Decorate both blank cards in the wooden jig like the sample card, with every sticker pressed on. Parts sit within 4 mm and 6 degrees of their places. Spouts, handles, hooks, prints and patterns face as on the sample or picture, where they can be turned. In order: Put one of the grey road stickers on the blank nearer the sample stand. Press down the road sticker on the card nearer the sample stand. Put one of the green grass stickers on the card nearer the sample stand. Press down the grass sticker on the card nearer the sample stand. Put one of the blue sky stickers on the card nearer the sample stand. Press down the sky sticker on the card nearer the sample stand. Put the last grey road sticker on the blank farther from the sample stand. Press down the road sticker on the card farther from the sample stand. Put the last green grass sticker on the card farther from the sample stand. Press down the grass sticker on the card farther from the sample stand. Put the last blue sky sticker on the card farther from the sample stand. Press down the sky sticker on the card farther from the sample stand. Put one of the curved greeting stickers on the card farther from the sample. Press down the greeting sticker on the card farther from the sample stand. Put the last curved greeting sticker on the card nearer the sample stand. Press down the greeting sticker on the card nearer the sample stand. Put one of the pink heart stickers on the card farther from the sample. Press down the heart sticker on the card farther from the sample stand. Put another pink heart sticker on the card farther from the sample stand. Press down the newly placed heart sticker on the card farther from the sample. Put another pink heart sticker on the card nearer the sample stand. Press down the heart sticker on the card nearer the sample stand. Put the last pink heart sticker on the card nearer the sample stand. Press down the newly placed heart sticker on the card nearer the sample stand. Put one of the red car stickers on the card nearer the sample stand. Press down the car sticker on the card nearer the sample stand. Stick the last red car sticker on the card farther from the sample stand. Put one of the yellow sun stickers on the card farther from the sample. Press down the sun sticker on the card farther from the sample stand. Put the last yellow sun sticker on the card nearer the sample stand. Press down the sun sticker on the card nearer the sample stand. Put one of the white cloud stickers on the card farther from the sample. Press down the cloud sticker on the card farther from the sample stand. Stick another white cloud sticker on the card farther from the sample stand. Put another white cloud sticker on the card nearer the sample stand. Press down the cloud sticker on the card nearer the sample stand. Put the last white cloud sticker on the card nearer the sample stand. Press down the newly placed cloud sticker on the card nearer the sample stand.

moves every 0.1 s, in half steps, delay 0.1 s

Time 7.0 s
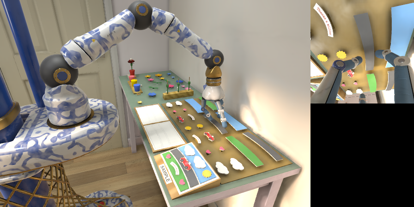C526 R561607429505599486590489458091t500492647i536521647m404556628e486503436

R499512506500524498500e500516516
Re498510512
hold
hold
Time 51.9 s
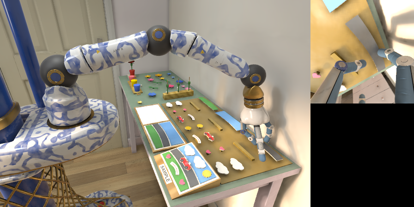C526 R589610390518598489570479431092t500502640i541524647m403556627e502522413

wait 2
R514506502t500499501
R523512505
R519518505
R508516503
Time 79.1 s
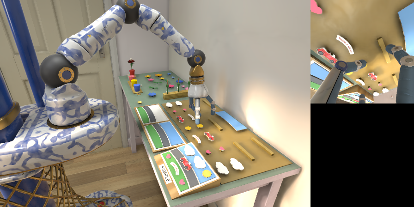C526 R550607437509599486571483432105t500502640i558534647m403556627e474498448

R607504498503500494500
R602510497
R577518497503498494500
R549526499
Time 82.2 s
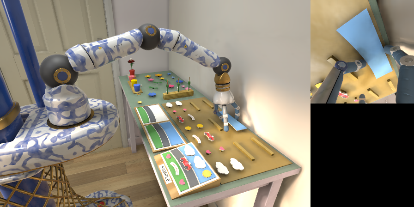C526 R576614436513598487571481432102t500502640i554530647m403556627e493522440

R500500500
hold
hold
hold
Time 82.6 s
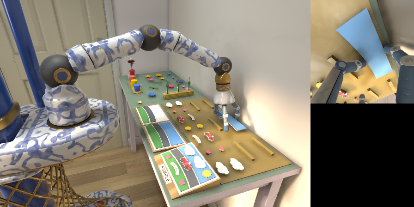C526 R576614436512598487571482432102t500502640i554530647m403556627e493523439

Ri494497500
Ri492497501
Ri492498501
Ri492499501
Ri496500499
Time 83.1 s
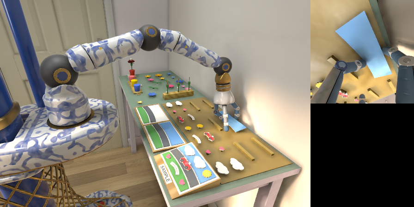C526 R576614436512598487571482432098t500502640i548529648m403556627e493523439

Ri501500499
Ri503500499
Ri504500499
Ri503500500
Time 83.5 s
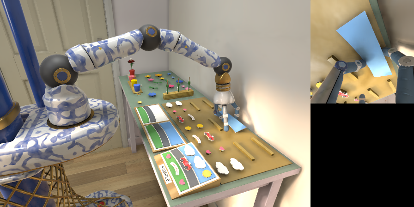C526 R576614436512598487571482432097t500502640i548529647m403556627e493523440

hold
hold
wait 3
R500496500
R500492500500500498500
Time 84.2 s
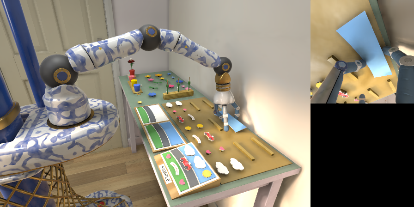C526 R576614436512598487571482432099t500502640i551529647m403556627e493523440

R500486500501500496500
R498482500
R498486500
hold
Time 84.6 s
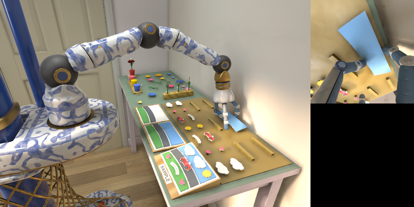C526 R576612436514598487570481432099t500502640i551529647m403556627e492520440

hold
hold
R492480503
R475464506
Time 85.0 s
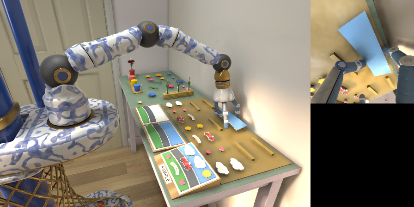C526 R576611436514598487570481432099t500502640i551529647m403556627e492520440

R443464518
R413476528
R396486533
R390494532
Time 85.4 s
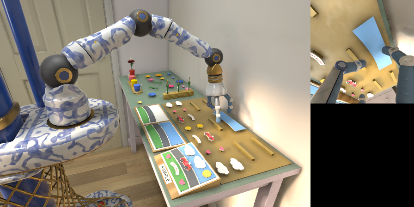C526 R565605439515598487570481432099t500502640i551529647m403556627e483508445

R392498533e426448538
R390500534
R390500534500502502500
R392500533
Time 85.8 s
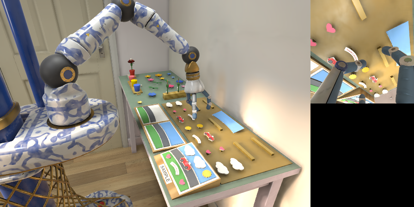C526 R543604447515598487570481432099t500502640i551529647m403556627e468495452

R392498533
R392498535
R392498535
R392500533
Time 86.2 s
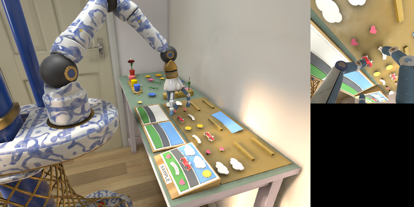C526 R520604454515598488570481431099t500502640i550529647m403556627e452487456

R394506533
R401512530
R428524522
R458534512
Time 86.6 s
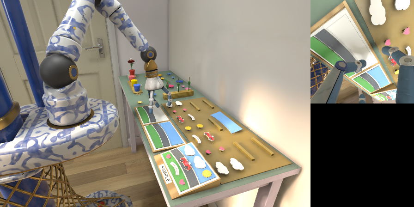C526 R498606460514598488570481431099t500502640i551529647m403556627e437482457

R483526506
hold
R500500500
hold
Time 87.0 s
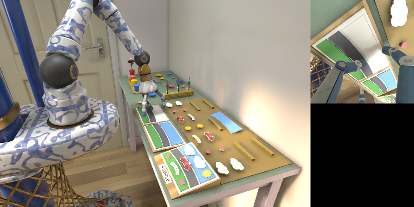C526 R492610462514598487570481431099t500502640i550529647m403556627e435484459

R502498500
R511486496
R526474490
R554476480
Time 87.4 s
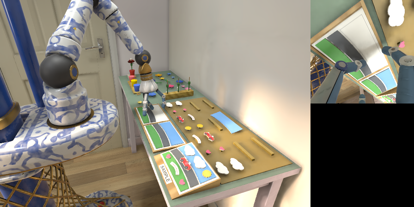C526 R493609462514598487570481431099t500502640i550529647m403556627e436484459

R579486471
R594496465
R596498464
R597500462
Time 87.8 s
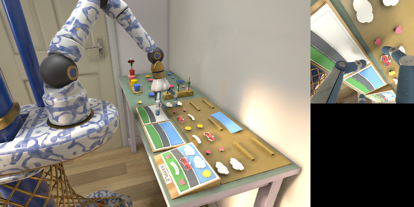C526 R510606456513598487570482431099t500502640i550529647m403556627e445484456

R599500462
R598500464e562532489
R596500464
R596500464500498498500
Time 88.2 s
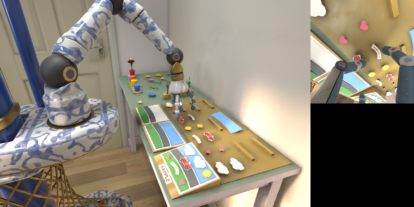C526 R530606448513598487570482431099t500502640i550529647m403556627e459490454

R598500464
R596500464
R596500464
R594504463
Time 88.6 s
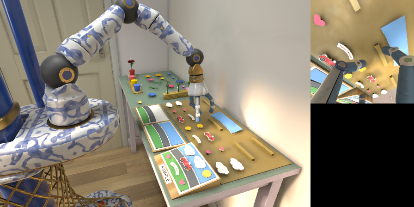C526 R551606440513598487571481432099t500502640i550529647m403556627e473498449

R588510466
R566520475
R541526486
R517520494
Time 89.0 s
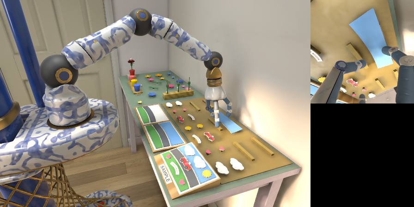C526 R567609434513598487571481432099t500502640i550529647m403556627e485509443

hold
R500500500
hold
hold
R498504502
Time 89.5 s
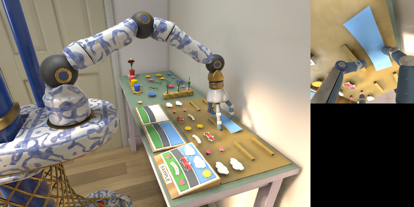C526 R568611433514598487570481432099t500502640i550529647m403556627e487512442

R498508502
R500510500
R500508500
hold
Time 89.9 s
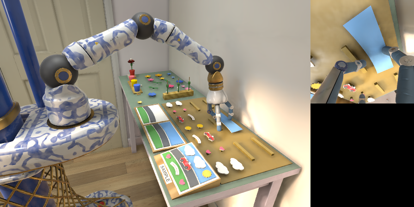C526 R568612434514598487570481432099t500502640i551529647m403556627e488512442

Ri499500500
R502502500
R504502501i498499500
R506502501
R506502501i498499501
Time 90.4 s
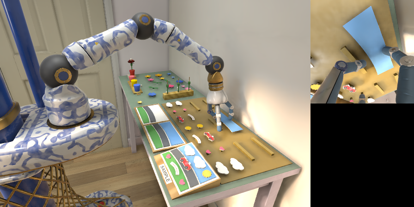C526 R569612434515598487570481432099t500502640i550529646m403556627e488513442

R502502500500500500500i499498501
R500502500i500498502
Ri501498501
Ri502498501
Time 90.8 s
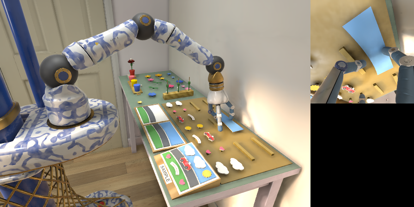C526 R569612434515598487570480432098t500502640i549529647m403556627e488513442

Ri502498500
Ri501499499
R502502500
Ri498500498
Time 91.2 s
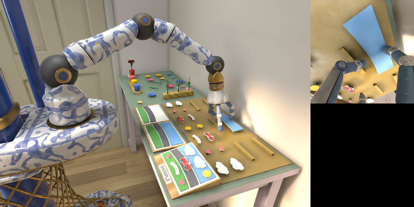C526 R569612434515598488570480432100t500502640i552529647m403556627e488513442

R502500500i497500499
R500498500i496501499
R500492500i496501501
R498488500i500500501
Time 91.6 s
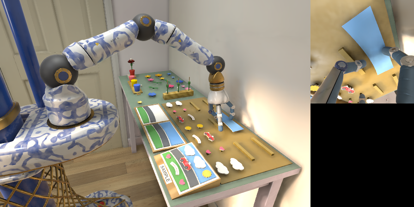C526 R570612434515598487570481432098t500502640i549529645m403556627e488513442

R492490499i502500501
R488498496
R490504497
R496508499
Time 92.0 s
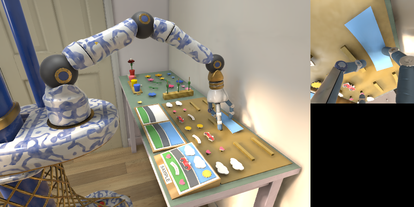C526 R568611434515598487570481432098t500502640i549529646m403556627e487511442

R498508500
R500506500
R502504500
R504502501
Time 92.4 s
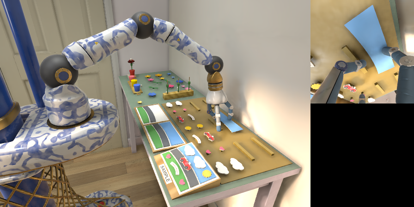C526 R568612434515598487570481432099t500502640i550529646m403556627e487512442

R506502501i501499501
R506500503
R506500503i501498501
R506502503i500497501
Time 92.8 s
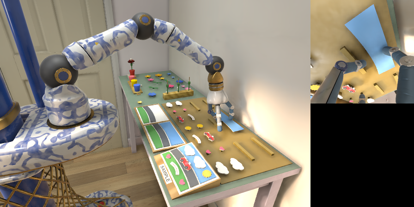C526 R569612434515598487570480432099t500502640i551530647m403556627e488513442

R504502501i499497500
Ri498498500
Ri496498499
Ri495499499
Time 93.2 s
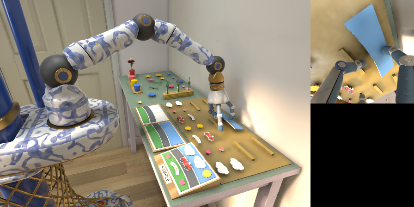C526 R570612434515598487570480432099t500502640i552528647m403556627e488513442

Ri494499499
Ri494500499
Ri497501500
Ri501501502
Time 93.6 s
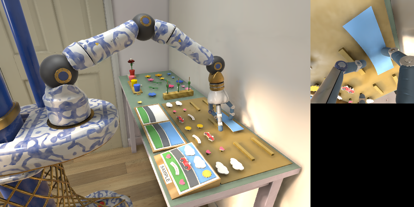C526 R570612434515598487570480432097t500502640i547528646m403556627e488513442

Ri504501503
Ri506499502
Ri508498502
Ri507496500
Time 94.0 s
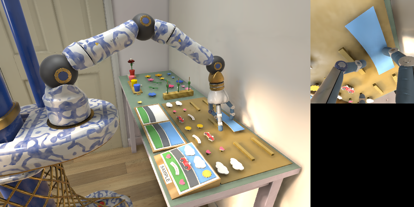C526 R570612434515598487570480432099t500502640i550531647m403556627e488513442

Ri504495499
Ri499497498
Ri496501498
Ri492504498
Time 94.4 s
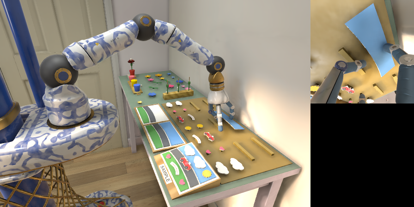C526 R570613434515598487570481432102t500502640i556527647m403556627e488514442

Ri488506498
R500498500i487505499
R500496500i493502500
R500492500i503497502
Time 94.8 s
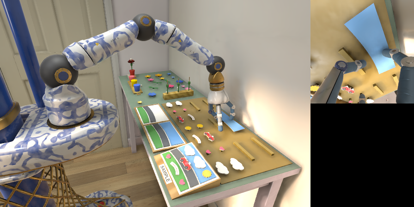C526 R570613434515598487570481432097t500502640i545533645m403556627e488514442

R498490498i507496502
R496490497i507497501
R490494497
R488500496
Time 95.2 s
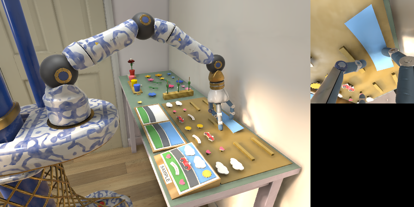C526 R569611434515598487570481432098t500502640i548530647m403556627e488512442

R492506499
R498510500
R500510500
R500506500
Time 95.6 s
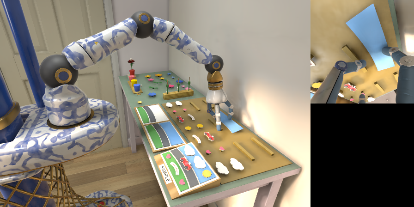C526 R568612434515598487570481432099t500502640i550529646m403556627e487511442

R502502500
R504502501i500499501
R506502501
R506502503i500498501
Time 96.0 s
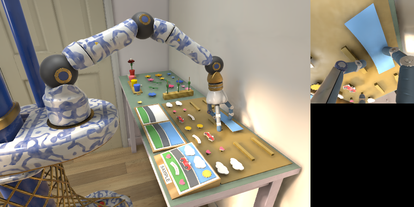C526 R568612434515598487570481432099t500502640i550530646m403556627e488512442

R506502503i500497501
hold
R502500500i500497500
R500496500
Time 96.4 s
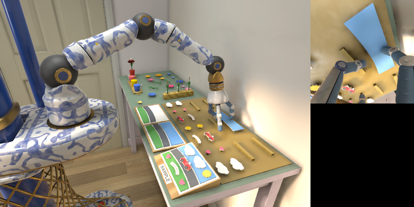C526 R569612434515598487570480432099t500502640i550529647m403556627e488513442

R500492500
R500488500i499501499
hold
Ri500502500
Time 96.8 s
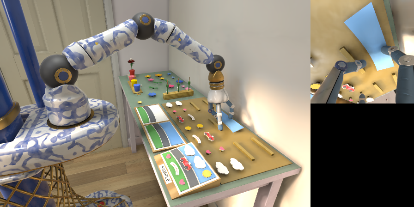C526 R569611434515598487570481432098t500502640i550527647m403556627e488512442

hold
hold
hold
hold
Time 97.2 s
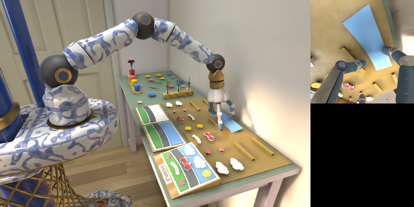C526 R569611434515598487570481432099t500502640i550529647m403556627e488512442

hold
hold
hold
hold
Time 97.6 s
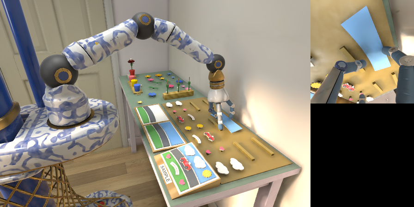C526 R569611434515598487570481432099t500502640i550529647m403556627e488512442

hold
Ri506504500
Ri508505500
hold
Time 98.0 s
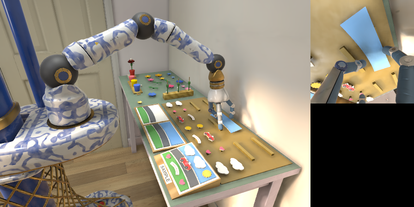C526 R569611434515598487570481432101t500502640i553530647m403556627e488512442

hold
hold
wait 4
R504504501498500502500
R506510503
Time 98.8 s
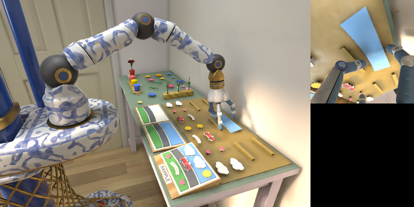C526 R569611434515598487570481432105t500502640i558533647m403556627e488512442

R506514503500498502500
R502514502
R500512500500500500500
R500510500
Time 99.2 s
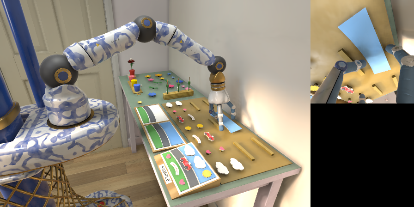C526 R570613435513598487571481432105t500502640i558533647m403556627e489515442

R500506500
R502502500
R504500501
R504500501
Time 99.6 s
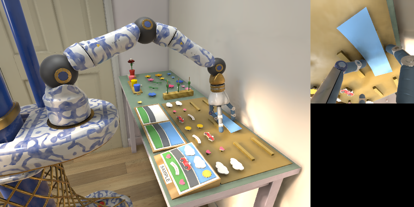C526 R571615435514598486571481432105t500502640i558533647m403556627e490516442

R506500501
R506500503
R508500503
R508500501
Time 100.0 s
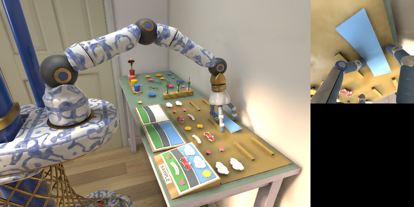C526 R572615435514598486571481432105t500502640i558533647m403556627e490518441

R508500501
R506500503
hold
hold
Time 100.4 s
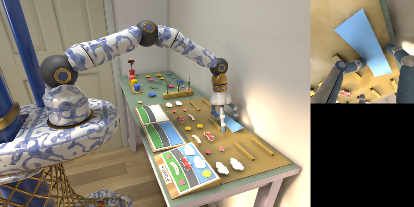C526 R573615436514598486571481432105t500502640i558533647m403556627e491519441

hold
R498500500503500496500
R496500499503500492500
R498500500503500494500
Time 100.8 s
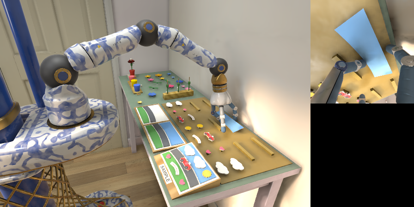C526 R573615436515598487571480432105t500502640i558533647m403556627e491519441

R502500500
R506500501
R506500503
R506500503
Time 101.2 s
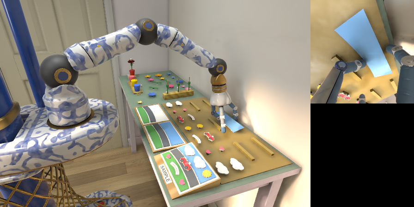C526 R574615436517598488570480432105t500502640i558533647m403556627e490517441

R508500501
R508498501
R506498501
R504498501
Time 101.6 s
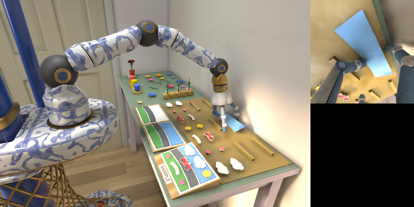C526 R575615436517598488570480432105t500502640i558533647m403556627e491519441

R504496501
R502494500
R500494500
R500494500
